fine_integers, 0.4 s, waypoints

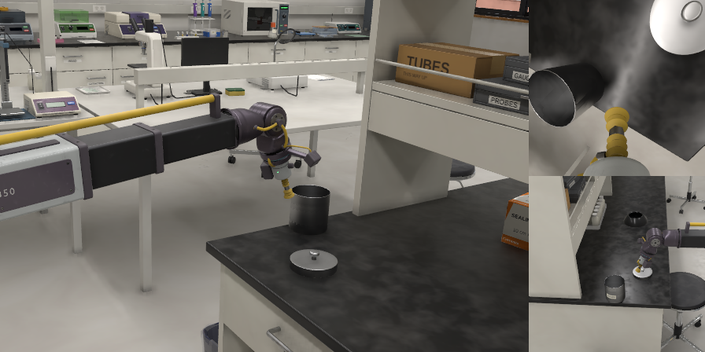R 568 644 918, 26 26 -93, -13 -94 -30, 40. Camera 761 -694 1403, -18 93 -31, 98 20 5
56765,64354,91750,-28212,2443,-3511,4000

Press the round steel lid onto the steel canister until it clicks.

60773,57071,86386,-30743,2701,-716,4000
